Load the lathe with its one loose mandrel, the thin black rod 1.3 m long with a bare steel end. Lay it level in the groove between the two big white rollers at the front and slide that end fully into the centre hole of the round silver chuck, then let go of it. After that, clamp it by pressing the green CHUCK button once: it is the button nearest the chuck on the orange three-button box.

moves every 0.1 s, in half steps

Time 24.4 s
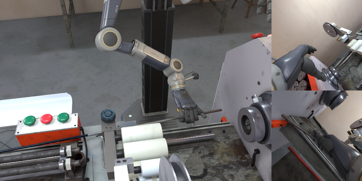C542 R542712434497592462539466414000t565596580i522558588m505559591r488554585l469568591e463637477 L574577406495596471515530594096t515512623i521394624m504394625r487393622l472396602e536586478

Rm500493489r500500501
Rm500493488
Rt499500500i500499499m500500499r500500499l500495496
Rt498501500m500500499r500499498
Rt496502500i500497497m500499498r500498497l501495496
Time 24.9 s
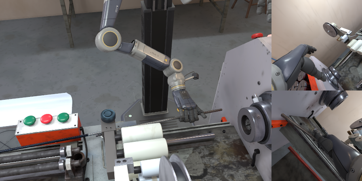C542 R542712434497592462539466415000t563596579i522559590m505553582r488553584l469565588e463637477 L574577406495596471515530594096t515512623i521394624m504394625r487393622l472396602e536586478

Rt495502499i500497496m500499497r500498497l501496497
Rt496502499i500497495m500499496r500498496l500495497
Rt496502499i500497496m500499496r500498496
R500488503t496502499i500498496m500499496r500498497l500496498
R500480500498502504500i500498496m500499496r500499497
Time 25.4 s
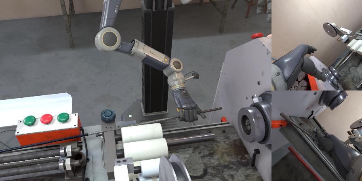C542 R542710433497592462539466414000t557599578i522555584m505551575r488550579l469561586e463636477 L574577406495596471515530594096t515512623i521394624m504394625r487393622l472396602e536586478

R499472496497502505500i500498496m500499496r500499497
R499466493497500505500t498500500i500498496m500499496r500499497l500498498
R500462490498502507500i500498496m500500496r500499497
R497464490498502507500t502499501i500498496m500500496r500499497l500498498
R499476496497500505500t506497502i500499496m500500496r500499497
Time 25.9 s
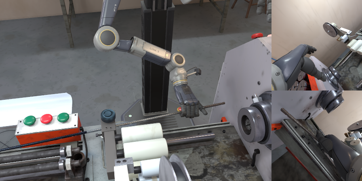C542 R542702431493592461540467415000t554601576i522552577m505550569r488549574l470559586e462634475 L574577406495596471515530594096t515512623i521394624m504394625r487393622l472396602e536586478

Rt509496503i500499496m500500496r500499497l500498498e507494489
Rt509495503i500499496r500499497l500498498
R500496503496500508500i500499496m500500497r500499497
Ri500499496m500500497r500499497l499498498
R500496503496500508500i500499496m500500497r500499497l499498498
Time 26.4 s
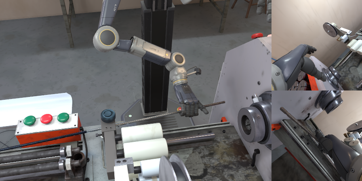C542 R542702431493592460540466415000t559600577i522549572m505550565r488547571l471556586e461633474 L574577406495596471515530594096t515512623i521394624m504394625r487393622l472396602e536586478

Rm500501497r500499497
R500498503498500510500i500500497m500501497r500500497l500498498
Ri500500497m500501497r500500497
Ri500500497m500501497r500500497l499498497
R498496501495502509500i501500497m500501497r500500497
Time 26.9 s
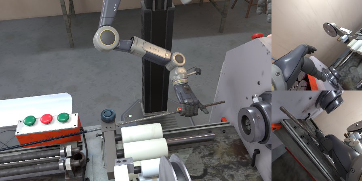C542 R542702431493592460540466415000t560600576i522548568m505549563r488546568l471553585e462633474 L574577406495596471515530594096t515512623i521394624m504394625r487393622l472396602e536586478

Ri501500497m500501496r500500497l499498498
R500496503i500500497r500500497l500498498
R498482504i500500497r500500497
R498462507498500510500i500500497m501501496r500500497l500498498
R491440508i500500497r500500497e476480489
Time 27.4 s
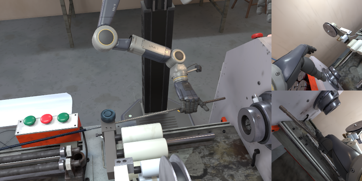C542 R542697432493592461540466415000t560601576i523548563m505548561r488545567l472551584e460633474 L574577406495596471515530594096t515512623i521394624m504394625r487393622l472396602e536586478

R485422507496500508500i500501497l499498497e467474485
R477412503498500507500i500501497m500501496r500500497e459466482
R470406501499500506500i500501497r500500496l500498497e452464482
R465404498499502506500i500501497e449462485
R463406496499502506500m500501496r500500497l499498498e452458485
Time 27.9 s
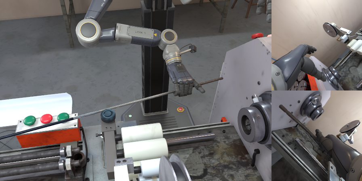C542 R534673432500593464538466414000t559601575i523548560m505547558r488544565l472548583e447625472 L573577406495596471515530594096t515512623i521394624m504394625r487393622l472396602e536586478

R464408488498500507500i500501497r500500497l499498498e455452485
R464412475498500507500r500500497e459450484
R475432451496506508500m500501497r500500496l500499497e478456479
R486458426493510511500i501501497m500501497l500499498e503468472
R496478410492512512500m500501497e519476466
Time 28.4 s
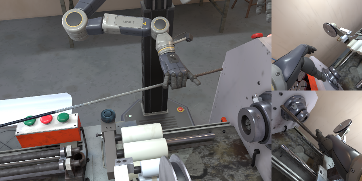C542 R527656418503593464531465412000t559601575i523548559m505546556r488542563l473546581e438616470 L573577406495596471515530594096t515512623i521394624m504394625r487393622l472396602e536586478

R501492403492512512500m500501497r500500496l499499498e528478464
R504496404492512512500i500501497m500502497l499498498e536478465
R505498405492510512500m500502497e540478467
R505498405490510513500i500501497e543478467
R503498405490512513500m500502497r499500496l500499498e549478468
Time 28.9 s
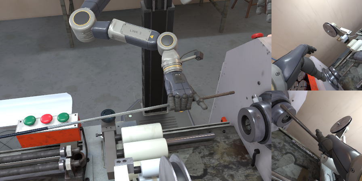C542 R528656391501592460521461410000t559601575i523547557m505545555r489541562l472544580e446612463 L573577406495596471515530594096t515512623i521394624m504394625r487393622l472396602e536586478

R504508409493512513500l500499498e553482473
R504522417493510513500e559490478
R506536444493506513500l500499498e551500487
R504544473r500501496e536508497
R503540495496500514500l500499498e524510501
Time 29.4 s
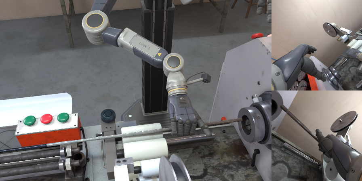C542 R529665374499591458515459410000t559601574i523547557m505545554r488540560l472543579e457613460 L574577406495596471515530594096t515512623i521394624m504394625r487393622l472396602e536586478

R501530502497500513500e518508503
R501522504l500499498e514502501
R501516504499502511500e513498500
Rl500499498e509498498
R501502504
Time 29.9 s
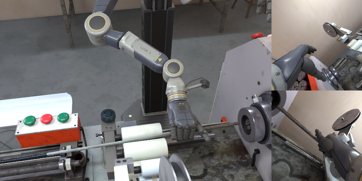C542 R529670374499591458515459410000t560600575i523546556m505545554r488541559l472542577e459615461 L574577406495596471515530594096t515512623i521394624m504394625r487393622l472396602e536586478

Rr500501497l500499498
hold
Rl500499498
hold
R507498505498500510500l500499498
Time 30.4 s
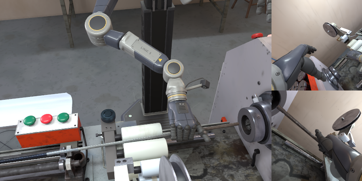C542 R529670374499591458515459410000t560600576i523546556m505545554r488541559l472541575e459615461 L573577406495596471515529594096t515512623i521394624m504394625r487393622l472396602e536586478

R517500505
R527502504r500501497
R533502506l500499498
R536502507r500501497
R539500507l500499498
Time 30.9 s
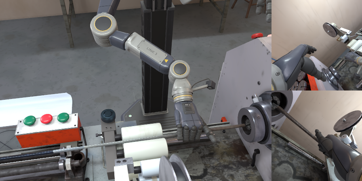C542 R534671374499591458515459410000t560600576i523546556m505545554r488541557l472540573e464616460 L573577406495596471515530594096t515512623i521394624m504394625r487393622l472396602e536586478

R540498508r500501497e538490493
R542498510l500499498e539490494 L503498503
R542498510e540490496
R543498512r500501497l500499498e543492499
R540498511e541492500
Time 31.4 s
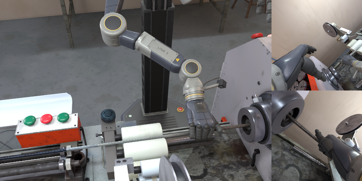C542 R544671376499591458516459410000t560600576i523546556m505545553r488542557l472539572e472615459 L573577406495596471515530594096t515512623i521394624m504394625r487393622l472396602e536586478

R536498509l500499498e538492500
R530496509e534492501 L504500505
R522496508l500499498e530492502
R516498507e524492501
Re518496500
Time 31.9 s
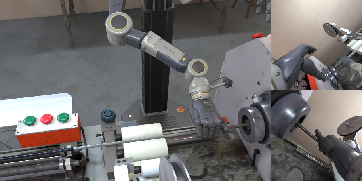C542 R548671376499591458515458410000t560600576i523546556m505545553r488542556l472539571e477614459 L573577406495596471515530594096t515512623i521394624m504394625r487393622l472396602e536586478

Rr500501497l500499498
R512498506 L505498503
hold
Rl500499498
hold
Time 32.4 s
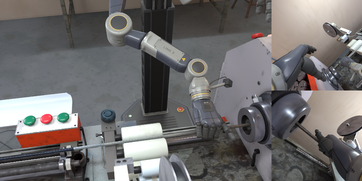C542 R548671376500591458515458410000t560600576i523546556m505545553r488542556l472538570e477615459 L573577406495596471515530594096t515512623i521394624m504394625r487393622l472396602e536586478

R511500507503500503500i500500499m500500499r500500499l500500499
R505500506i499499515m500498517r500500517l499506508
R501500504501502507500i499513538m500512543r500517542l497520518
R501500504i500534546m499538554r499533544l497528519 Le498498501
Rt503497502i501540533m500541539r499533530l498523512 L501500502
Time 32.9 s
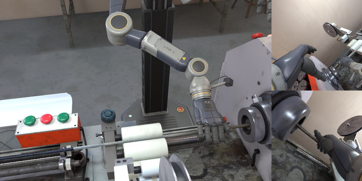C542 R549670377500591459515459410000t563597579i522565599m505564604r488562599l470561589e477614459 L574577406495596471515530594096t515512623i521394624m504394625r487393622l472396602e536586478

R500504503t503497502i501524512l498510505 L501500502
Ri501508502m500511503r499510504l499505501
Rt503498501l499502500
hold
R499500506t502498501m500501500
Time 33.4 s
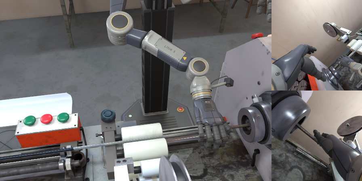C542 R548670376499591459515459410000t565596579i523581605m505584611r487578606l468569591e477614459 L574577406495596471515530594096t515512623i521394624m504394625r487393622l472396602e536586478

R500484510r500501500
R501466514 L500498503
R502446519
R500432526t499501500e478476489
R497424534e473472489
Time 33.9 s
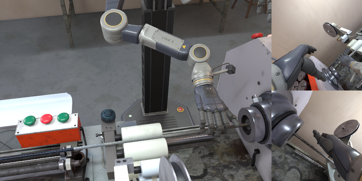C542 R549658381498591459516459410000t566595580i523581605m505584611r487578606l468569591e473611457 L574577406495596471515530594096t515512623i521394624m504394625r487393622l472396602e536585478

R482424538e461476493
R452434539502502499500e440484500
R425448535e419490509
R406466530502502499500e410498519
R398476526502504499500e409502528
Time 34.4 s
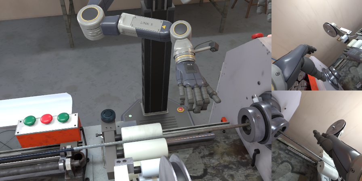C542 R531643390499591459514459410000t565595580i523581605m505584611r487578606l468569591e455607458 L574577406495596471515530594096t515512623i521394624m504394625r487393622l472396602e536585478

R397482525502504499500e410500535
R398484524502504499500e410498542
R398484524502504499500e415496548
R398484524502504499500e418494554
R398484524502504499500e424494559
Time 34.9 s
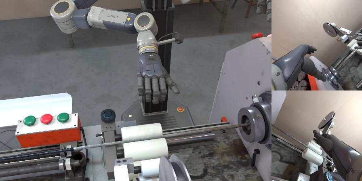C542 R503639395499591460510460409000t565595580i523581605m505584611r487578606l468569591e430607470 L574577406495596471515530594096t515512623i521394624m504394625r487393622l472396602e536585478

R397486522503504497500e425490566
R398490521
R398494521502504499500
R398498521502504499500e447488577
R399500518502504499500e451480576
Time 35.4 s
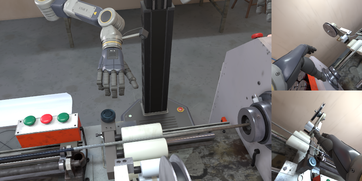C542 R474637400499592461506461408000t565595580i523581605m505584611r487578606l468569591e411605491 L573577406495596471515530594096t515512623i521394624m504394625r487393622l472396602e536585478

R397504516502504499500e458478575
R397510516502504499500e465480575
R398514514502504499500e472476570
R402516513502504499500
R406518512502504499500
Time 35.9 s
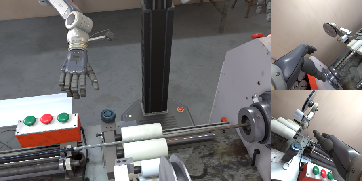C542 R447641403499593462502462407000t565595580i523581605m505584611r487578606l468569591e402599511 L573577406495596471515530594096t515512623i521394624m504394625r487393622l472396602e536585478

R415520510
R427520508500502497500
R438516506500504497500e492474519
R449514508
R465510505
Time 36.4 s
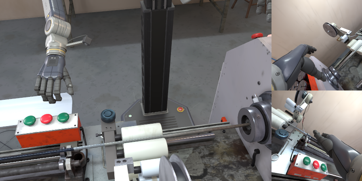C542 R428646404500593463500463407000t565595580i523581605m505584611r487578606l468569591e400592519 L573577406495596471515530594096t515512623i521394624m504394625r487393622l472396602e536586478

R483504504
hold
hold
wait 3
R504498502
R506498501
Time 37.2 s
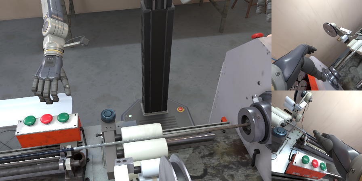C542 R427647404500593463500463407000t565595580i523581605m505584611r487578606l468569591e399592520 L573577406495596471515530594096t515512623i521394624m504394625r487393622l472396602e536585478

hold
R503498503
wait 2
Rt499501499i500505503m500502501
Rt497504497i501524508m500516507r500505503l500502502
Rt495506496i502543505m499538509r499528509l498514507
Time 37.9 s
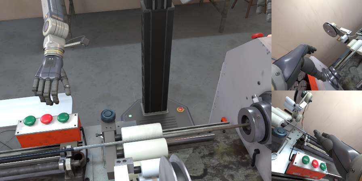C542 R428647404500593463500463407000t563598578i524596612m505594617r487582608l468570592e399592520 L574577406495596471515530594096t515512623i521394624m504394625r487393622l472396602e536585478

Rt492507495i503551491m499554497r497550503l495533506
Rt493505497m499547487r496551492l494541499
Ri501518487m500529483r497532487l495533492
Rt498501500i500505495m500509493r499515490l497518490
Rt501498502i497495505m500498501r500505496l499507494
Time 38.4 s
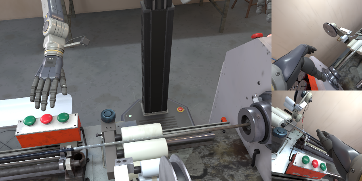C542 R428647404500593463500463407027t556604575i527641599m504650605r483641602l461618590e399592520 L574577406495596471515530594096t515512623i521394624m504394625r487393622l472396602e536585478

Rt501488508i492468523m499469518r500488509l499500500
Rt495475512i491436529m500418510r503440518l503469515
Rt484463510i494423518m502405476r506407490l512431503
Rt471456499i498442504m503431455r507420458l516427472
Rt474465496i500471497m502475464r504460452l510455459
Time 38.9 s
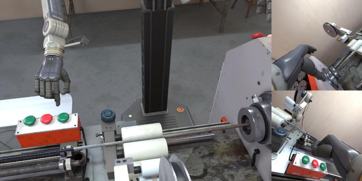C542 R428647404500593463500463407000t535560586i517557627m506546586r489543585l473542581e399592520 L574577406495596471515530594096t515512623i521394624m504394625r487393622l472396602e536585478

Rt483480494l506488469
Ri500496499m500498493l503499491
Rt496496498i500495499m500500494r500500495l501500495
R503510503t497497499r500501496
R503522503i500498499
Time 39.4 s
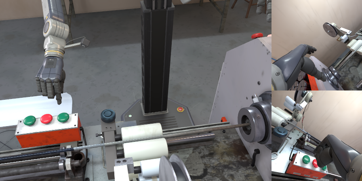C542 R428649404500593463500463407000t521545581i517549625m506544574r490540567l478539560e400593520 L574577406495596471515530594096t515512623i521394624m504394625r487393622l472396602e536585478

R501534502i500498500
R501540502
R503540503
R503534503
R503528503i500499500
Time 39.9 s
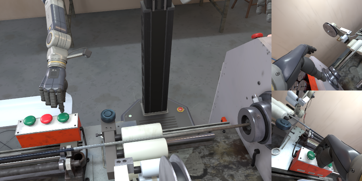C542 R428659404500593463500463407000t521544581i517548624m506544574r490540566l478539559e402602520 L573577406495596471515530594096t515512623i521394624m504394625r487393622l472396602e536585478

R503522503
R503518503i500500501
R501514502
R501512502
R501510502
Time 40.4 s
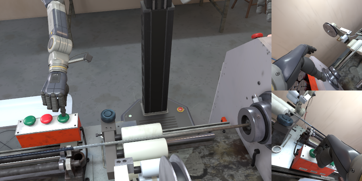C542 R428663404500593463500463407000t521544581i517547624m506544574r490540566l478539559e403606520 L574577406495596471515530594096t515512623i521394624m504394625r487393622l472396602e536585478

hold
hold
R501504502
R503496503i499502501
R501470504
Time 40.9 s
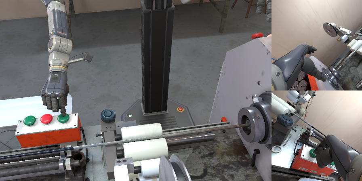C542 R428662405500593463500463407000t521544581i517548625m506544574r490540566l478539559e403606520 L574577406495596471515530594096t515512623i521394624m504394625r487393622l472396602e536586478

R502444509
R502424519e480432511
R502420532i500499500
R503428542
R504440546
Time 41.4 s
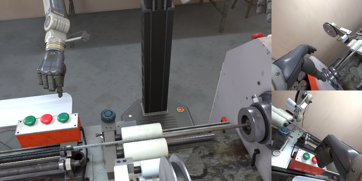C542 R428644411500593463500463407000t521544581i517548624m506544574r490540566l478539559e399591526 L574577406495596471515530594096t515512623i521394624m504394625r487393622l472396602e536585478

R503448542
R503456536
R502466532
R502474524
R503484513
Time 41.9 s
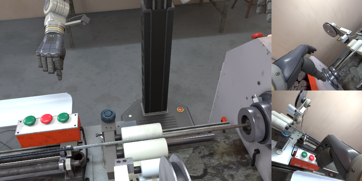C542 R428634419500593463500463407000t521544581i517547624m506544574r490540566l478539559e399581534 L574577406495596471515530594096t515512623i521394624m504394625r487393622l472396602e536585478

hold
hold
hold
hold
R501498504
R500498503
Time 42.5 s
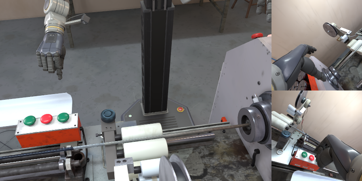C542 R428634419500593463500463407000t521544581i517547624m506544574r490540566l478539559e399580535 L573577406495596471515530594096t515512623i521394624m504394625r487393622l472396602e536585478

hold
hold
R503498503
Rt500500504i499506502m500499502
Rt499497520i498522504m500501515r500498508l500499503
Rt497478539i499540503m499516537r499505532l501497518
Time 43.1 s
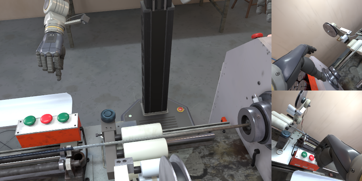C542 R427634419500593463500463407000t520543593i516559627m506543584r490539571l478538562e399580535 L574577406495596471515530594096t515512623i521394624m504394625r487393622l472396602e536585478

Rt496455538i502547499m498549546r497536553l498516542
Rt496451522i502538496m498558533r499565544l494551544
Rt498465505i504523496m500546513r499558521l494563524
Rt499483498i504513497m500520501r498527503l496549499
Rm500507499r499512498l500518494
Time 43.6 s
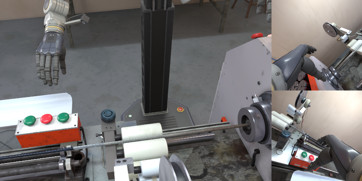C542 R427634419500593463500463407096t515490624i521603625m504605626r488601623l472598605e399580535 L574577406495596471515530594096t515512623i521394624m504394625r487393622l472396602e536585478

Rl500508496
Rm500501500
Rt500499500
hold
hold
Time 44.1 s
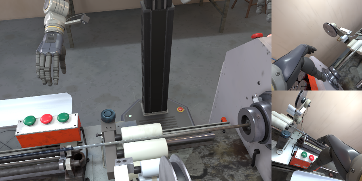C542 R427634419500593463500463407096t515487623i521604625m504606625r488607621l472604602e399580535 L574577406495596471515530594096t515512623i521394624m504394625r487393622l472396602e536585478

hold
hold
hold
hold
hold
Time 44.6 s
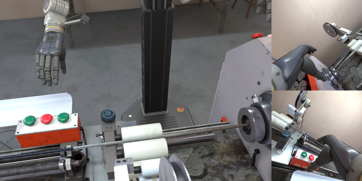C542 R427634419500593463500463407096t515488623i521604625m504606625r488607621l472604602e399580535 L574577406495596471515530594096t515512623i521394624m504394625r487393622l472396602e536585478

hold
hold
hold
hold
hold
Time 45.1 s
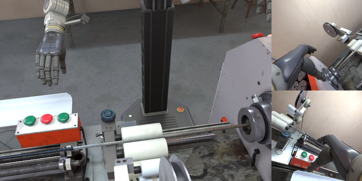C542 R427634419500593463500463407096t515488623i521604625m504606625r488607621l472604602e399580535 L574577406495596471515530594096t515512623i521394624m504394625r487393622l472396602e536585478

done
